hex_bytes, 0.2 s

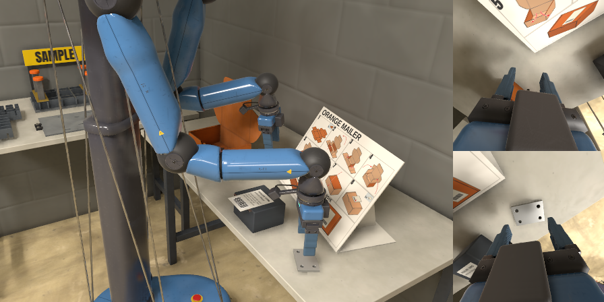R 223 654 815, 3 100 0, -1 0 -100, 78. L 174 585 1254, 17 98 13, -43 20 -88, 53. Base. Camera 725, 1 44 90, 100 -3 0

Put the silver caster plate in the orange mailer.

84E7F18487F77A17DA0008A65DC8FB7B5705A5A16A800800800
